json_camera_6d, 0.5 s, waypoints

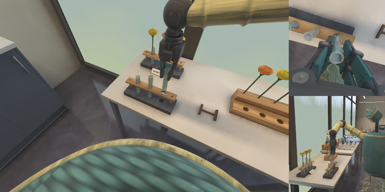R 100 -101 553, 0 62 79, 88 37 -30, 21. Camera 600, 0 -62 -79
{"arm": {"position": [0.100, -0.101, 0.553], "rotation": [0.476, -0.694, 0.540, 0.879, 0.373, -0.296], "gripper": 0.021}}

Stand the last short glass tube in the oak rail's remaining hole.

{"arm": {"position": [0.098, -0.068, 0.588], "rotation": [0.477, -0.691, 0.543, 0.879, 0.378, -0.290], "gripper": 0.000}}
